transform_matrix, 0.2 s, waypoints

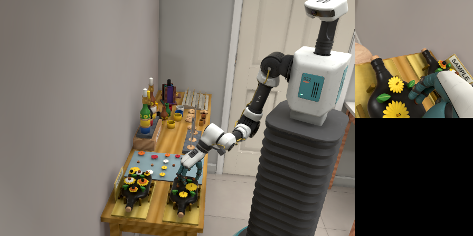R 422 -339 104, 0 0 -100, 86 -50 0, 49, tips 15 15 124, 23 78 125, 6 79 125, -10 40 65, -21 39 59. Base. Camera 1440 233 977, -75 -48 -45, -55 83 4
matrix: 0.505 0.863 0.002 0.422 0.863 -0.505 0.001 -0.339 0.002 0.002 -1.000 0.104; gripper: 0.049; thumb: 0.015 0.015 0.124; index: 0.023 0.078 0.125; middle: 0.006 0.079 0.125; ring: -0.010 0.040 0.065; little: -0.021 0.039 0.059
base: 0.000 0.000 0.000

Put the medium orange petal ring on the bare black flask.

matrix: 0.512 0.859 0.002 0.411 0.859 -0.512 0.002 -0.369 0.003 0.001 -1.000 0.117; gripper: 0.038; thumb: 0.015 0.027 0.122; index: 0.023 0.072 0.124; middle: 0.006 0.074 0.124; ring: -0.010 0.040 0.064; little: -0.021 0.040 0.058
